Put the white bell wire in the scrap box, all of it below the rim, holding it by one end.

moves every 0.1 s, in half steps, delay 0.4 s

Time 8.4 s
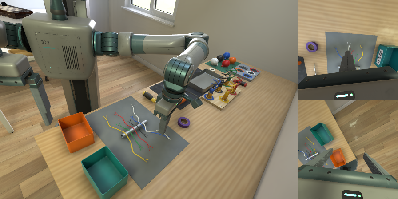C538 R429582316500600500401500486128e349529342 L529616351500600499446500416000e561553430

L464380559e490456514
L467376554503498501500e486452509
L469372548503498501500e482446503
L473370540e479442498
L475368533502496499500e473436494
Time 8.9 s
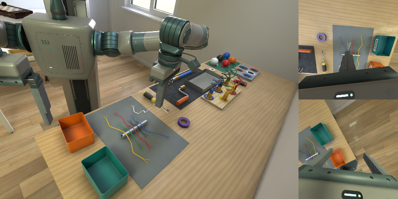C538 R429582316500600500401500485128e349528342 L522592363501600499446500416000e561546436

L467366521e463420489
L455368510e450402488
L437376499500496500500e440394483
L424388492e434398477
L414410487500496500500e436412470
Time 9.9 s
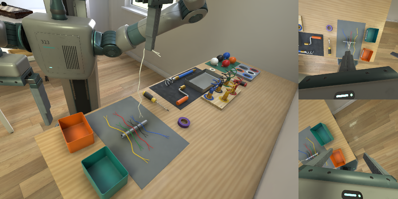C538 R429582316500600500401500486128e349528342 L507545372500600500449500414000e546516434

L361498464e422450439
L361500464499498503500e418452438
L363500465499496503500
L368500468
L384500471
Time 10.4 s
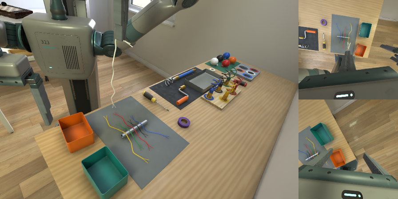C538 R429582316500600500401500486128e349528342 L482539366501600501452501412000e533503425

L404500476
L423498482
L436498484e449484472
L448498489
L458498492
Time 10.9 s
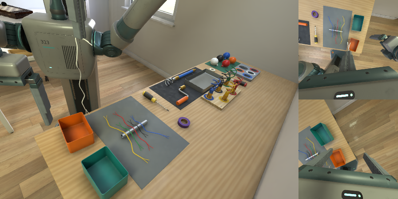C538 R429582316500600500401500486128e349528342 L458539360501600501453501411000e516494414

L471498494
hold
hold
hold
hold
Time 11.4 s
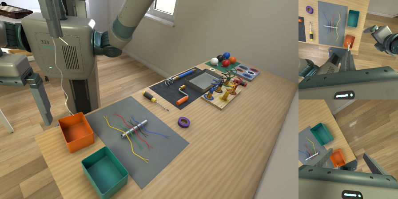C538 R429582316500600500401500486128e349528342 L444539356500600500454500411000e506491409

hold
hold
L499500504
hold
hold
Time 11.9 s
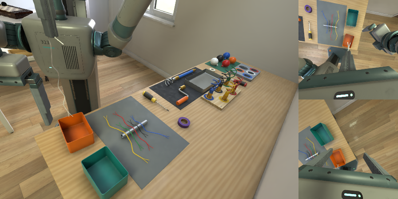C538 R429582316500600500401500486128e349528342 L441539355500600500454500411000e505491408

hold
hold
hold
hold
hold
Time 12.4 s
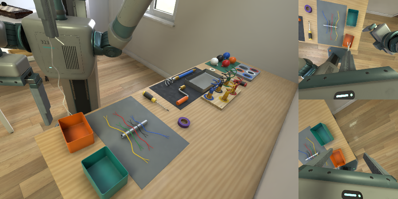C538 R429582316500600500401500486128e349528342 L441539356500600500454500411000e505491409

hold
hold
hold
hold
hold
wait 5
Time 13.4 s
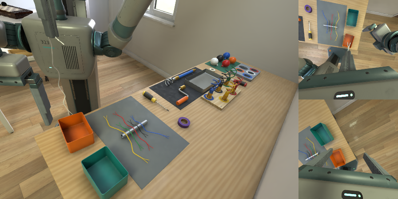C538 R429582316500600500401500486128e349528342 L441539356500600500454500411000e505491409

hold
hold
hold
hold
hold
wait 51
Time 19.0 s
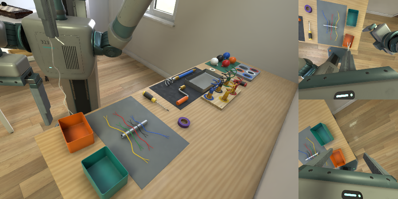C538 R429582316500600500401500486128e349528342 L441539356500600500454500411000e505491409

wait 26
L494524500
L491552499
L489580497499498498500
L492594496
L506600492e524528478
L527598487500502500500e535536478
L557588476500504500500e552544484
L583576464501506502500e565554486
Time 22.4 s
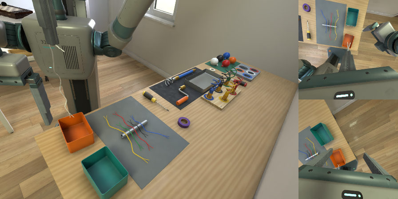C538 R429582316500600500401500486128e349528342 L441546355500600500454500411000e506492407

L601568456500506500500
L609564453500508500500
L611562453500508500500
L602562458500508500500
L561564481497508499500
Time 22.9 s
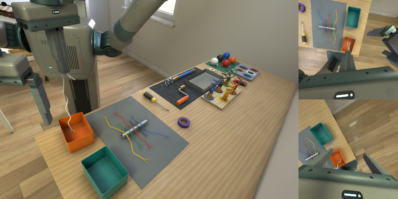C538 R429582316500600500401500486128e349528342 L448565351501600500453501412000e514499403

L511566509497508499500e519526494
L458560538499508498500
L417550557499508498500
L398544568499508498500
L390542570500508500500
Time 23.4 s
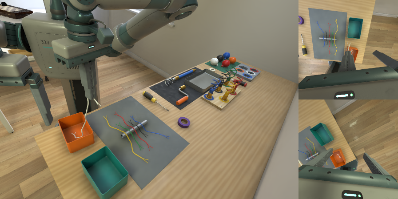C538 R429582316500600500401500486128e349528342 L468578342500600501448500415000e528512402

L388550558501508502500
L386560544501508502500e428486443
L387570521501508502500e417494428
L388580504501508502500e407504418
L391584492501508502500
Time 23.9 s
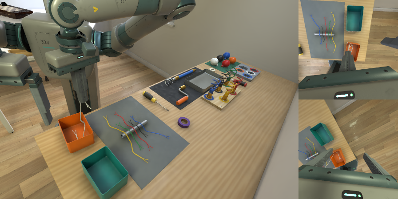C538 R429582316500600500401500486128e349528342 L454589352501600500443500418000e523510399

L396588491501508502500
L417584509501508502500
L448578535501508502500
L494562567498508501500
L537544585498508501500
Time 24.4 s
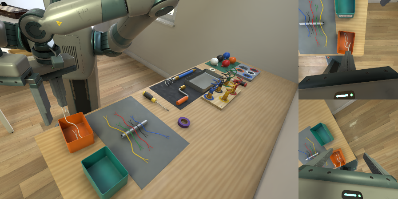C538 R429582316500600500401500486128e349528342 L435601356501600500439501421000e507509386

L570536568499508503500e565510528
L587534531501508502500
L587538483500508500500
L576544449502508499500
L553558448
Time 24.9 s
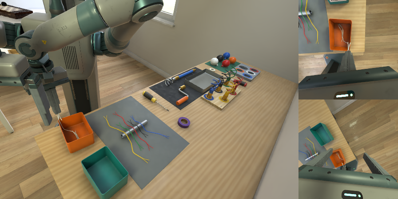C538 R429582316500600500401500485128e349528342 L425618363501600500435501424000e498512378

L532572463
L516578484
L505572496e490540468
L500548500
hold
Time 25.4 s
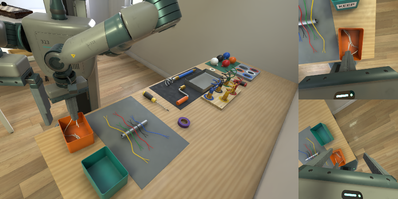C538 R429583316500600500401500486128e349528342 L440626361500600500430500428000e512519381

hold
L499502503
hold
hold
hold
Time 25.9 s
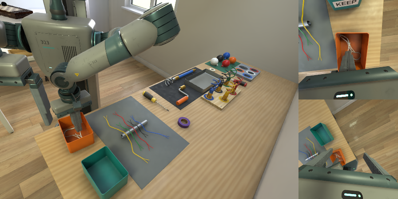C538 R429582316500600500401500486128e349528342 L442639359500600501430501428000e512526376

hold
hold
hold
hold
hold
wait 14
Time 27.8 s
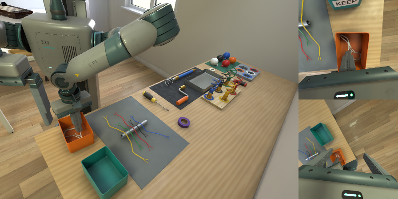C538 R429582316500600500401500486128e349528342 L442639359500600500430500428000e512526376

hold
hold
L498498501500500500522
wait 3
L499490503
L499470503
L499446503
L499418503
L499398503
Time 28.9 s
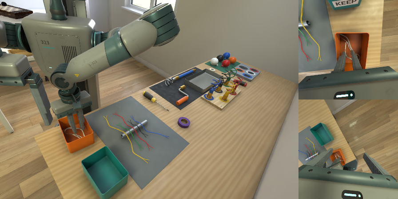C538 R429582316500600500401500486128e349528342 L442639359500600500430501428022e512526376

L499386503e514448550
L497382503e509448550
L497384503e507452548
L497398503500500500522
L499418503
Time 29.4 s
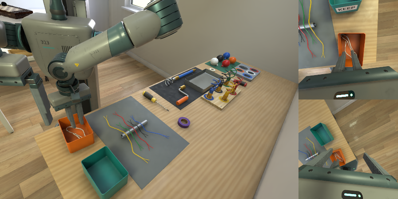C538 R429582316500600500401500486128e349528342 L442628359500600500430500428022e514521381

L499442503
L499466503
hold
hold
hold
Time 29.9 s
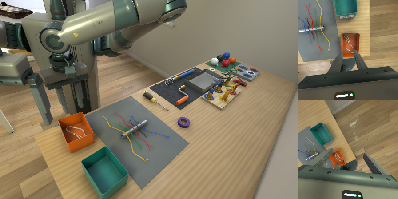C538 R429582316500600500401500486128e349528342 L442608359500600500430500428044e516512391

hold
hold
hold
hold
hold
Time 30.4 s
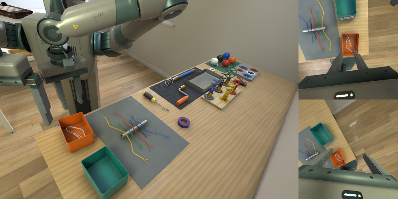C538 R429582316500600500401500486128e349528342 L442603359500600500430500428044e516510392

hold
hold
hold
hold
hold
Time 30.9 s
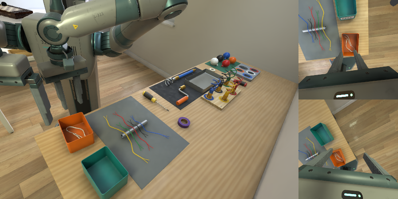C538 R429582316500600500401500485128e349528342 L442603359500600500430500428044e516510392

done
